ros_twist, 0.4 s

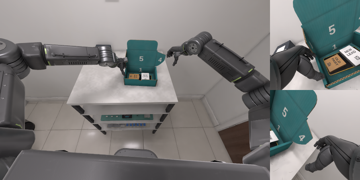R 642 -190 972, 10 4 -99, 94 33 11, 61, tips 13 3 104, 18 76 105, 3 77 105, -10 77 102, -23 75 92. L 579 96 927, 0 -30 -96, -100 -7 3, 57, tips 13 -5 105, 17 -75 106, 3 -74 105, -11 -75 102, -23 -77 91. Base. Camera 124 4 1354, 59 3 -81, 6 -100 0

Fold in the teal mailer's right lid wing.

right_twist: {linear: {x: -0.019, y: 0.090, z: -0.017}, angular: {x: 0.38, y: 0.05, z: -0.52}}
right_gripper: {position: 0.038}
right_thumb: {thumb_x: 0.001, thumb_y: 0.037, thumb_z: -0.003}
right_index: {index_x: 0.000, index_y: -0.024, index_z: -0.001}
right_middle: {middle_x: 0.000, middle_y: -0.017, middle_z: 0.000}
right_ring: {ring_x: 0.000, ring_y: -0.024, ring_z: 0.000}
right_little: {little_x: 0.000, little_y: -0.020, little_z: 0.002}
left_twist: {linear: {x: 0.000, y: 0.000, z: 0.000}, angular: {x: 0.00, y: 0.00, z: 0.00}}
left_gripper: {position: 0.041}
left_thumb: {thumb_x: 0.004, thumb_y: -0.012, thumb_z: 0.000}
left_index: {index_x: 0.001, index_y: 0.003, index_z: 0.000}
left_middle: {middle_x: 0.000, middle_y: 0.003, middle_z: 0.000}
left_ring: {ring_x: 0.000, ring_y: 0.000, ring_z: 0.000}
left_little: {little_x: 0.000, little_y: 0.000, little_z: 0.000}
cmd_vel: {linear: {x: 0.000, y: 0.000}, angular: {z: 0.000}}
